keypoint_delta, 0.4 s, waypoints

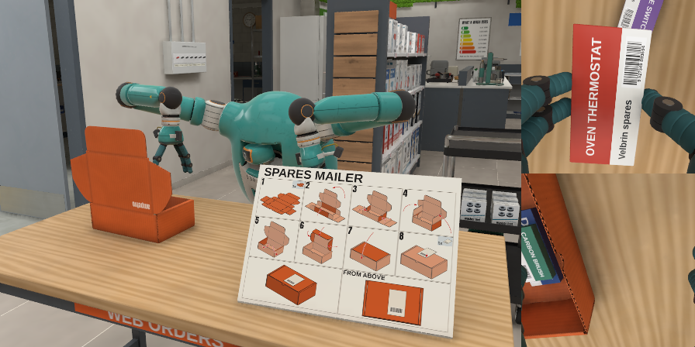R -295 357 1520, -4 100 -8, 61 8 79, 126, tips 0 -75 146, 12 74 147, -12 74 147. L 155 366 1208, 21 97 -10, -40 -1 -92, 49, tips 0 33 145, 12 -33 146, -12 -34 146. Base. Camera 501, 0 24 97, 100 1 0

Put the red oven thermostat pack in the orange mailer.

R499500500504501504500500496t500501500i500500500m500500500 L415500548504500513496499484t500486497i500514497m500512498 B500499501
